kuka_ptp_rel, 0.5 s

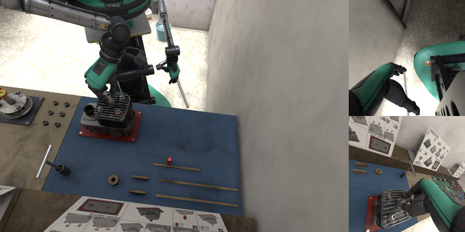R joints 125 23 -117 117 89 -97 148, 412 -94 993, -1 0 -100, 49 -87 -1, 2, tips 16 35 125, 16 59 126, 7 45 63, -10 43 56, -22 41 51. L joints -49 5 0 124 1 -75 34, 73 213 636, -60 -27 -76, -63 -43 65, 96, tips 15 12 123, 21 -106 124, 4 -106 125, -13 -107 122, -28 -104 102. Torso joints 268. Base. Camera 811 -29 1522, -44 20 -87, 31 95 6

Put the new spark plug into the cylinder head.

R: PTP_REL {A1 5.29, A2 20.40, A3 -6.21, A4 16.37, A5 -23.35, A6 28.21, A7 -48.29}
R: GRIP(8.6)
R: SET_thumb({thumb_x -1.0, thumb_y -5.0, thumb_z 0.3})
R: SET_index({index_x -1.1, index_y 6.5, index_z 0.1})
L: PTP_REL {A1 0.02, A2 0.01, A3 0.03, A4 -0.01, A5 0.05, A6 -0.02, A7 -0.02}
